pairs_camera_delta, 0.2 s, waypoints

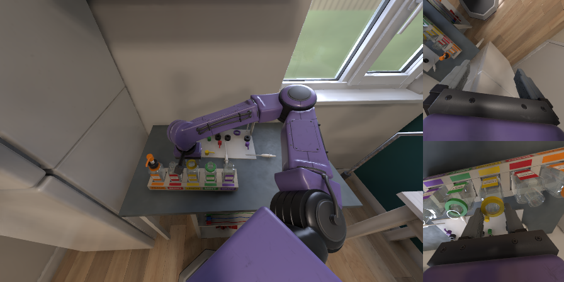R -85 87 602, 1 52 85, -100 0 1, 45. L -399 64 104, 0 69 72, -79 44 -43, 94. Base. Head -38 46. Camera 653, 0 -69 -72

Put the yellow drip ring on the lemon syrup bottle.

R: position x=+0 y=+11 z=+12 rotation rx=+0.0 ry=-0.1 rz=+0.1 grip=-4 | L: position x=+0 y=+0 z=+0
